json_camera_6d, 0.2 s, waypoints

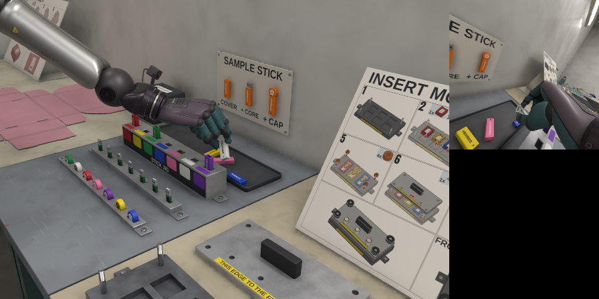R -9 -18 907, 54 72 43, 81 -31 -50, 5, tips 15 33 125, 16 61 126, 6 44 68, -10 41 60, -22 40 55. Base. Camera 447, 1 -91 -42
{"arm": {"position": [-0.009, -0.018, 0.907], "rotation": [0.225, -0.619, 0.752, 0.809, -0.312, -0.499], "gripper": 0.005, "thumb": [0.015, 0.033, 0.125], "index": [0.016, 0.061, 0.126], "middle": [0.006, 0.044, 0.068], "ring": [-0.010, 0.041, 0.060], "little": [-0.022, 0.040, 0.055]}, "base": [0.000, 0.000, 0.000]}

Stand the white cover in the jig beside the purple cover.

{"arm": {"position": [-0.022, -0.024, 0.892], "rotation": [0.261, -0.760, 0.595, 0.783, -0.193, -0.591], "gripper": 0.000, "thumb": [0.016, 0.040, 0.123], "index": [0.017, 0.054, 0.124], "middle": [0.006, 0.044, 0.068], "ring": [-0.010, 0.041, 0.060], "little": [-0.021, 0.040, 0.055]}, "base": [0.000, 0.000, 0.000]}
